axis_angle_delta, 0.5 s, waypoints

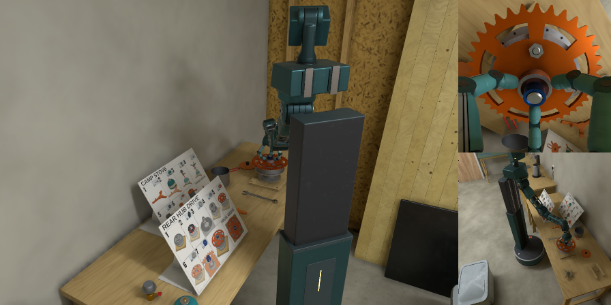R 647 -164 150, 1 0 -100, -86 52 0, 52, tips 0 -34 139, 29 17 139, -30 17 139. Base. Camera -939 556 996, 87 -26 -42, -30 -95 -2

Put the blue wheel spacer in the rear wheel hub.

position: -0.1 0.0 2.0; gripper: 5.5; thumb: 0.0 -0.2 0.2; index: 0.2 0.1 0.3; middle: -0.2 0.1 0.3
base: 0.0 0.0 0.0
